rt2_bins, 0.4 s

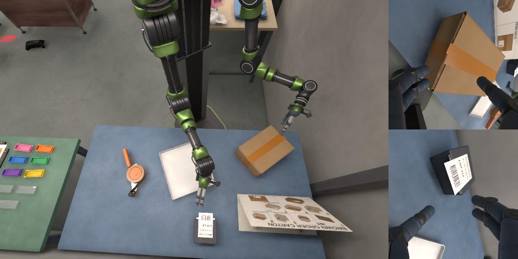R 635 -383 896, 61 -55 -57, 33 -48 81, 58, tips 0 -38 145, 12 37 147, -12 37 147. L 552 250 961, 26 -48 -84, 37 -75 54, 75, tips 0 47 145, 12 -45 147, -12 -45 147. Base. Camera 676 -423 1910, -37 20 -91, 52 85 -3

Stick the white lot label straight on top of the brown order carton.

0 150 136 105 86 112 154 135 128 128 128 128 128 128 128 128 128 127 125 126 124 129 128 104 128 128 128 128 128 128 128 128 128 128 128 128
